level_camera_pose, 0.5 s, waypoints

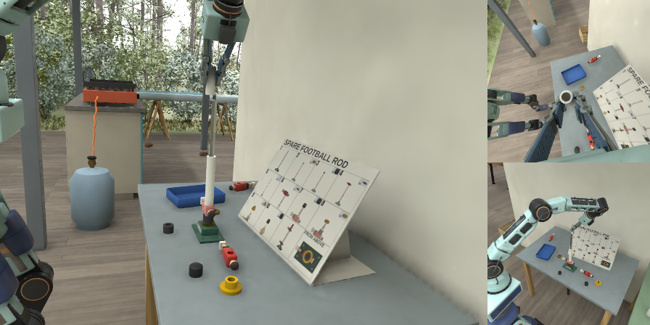R -81 11 951, -20 80 57, 95 0 32, 23. Base. Camera 453, 2 23 97, 100 -7 0
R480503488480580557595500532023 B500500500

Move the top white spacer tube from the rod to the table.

R467537468480580557595500532012
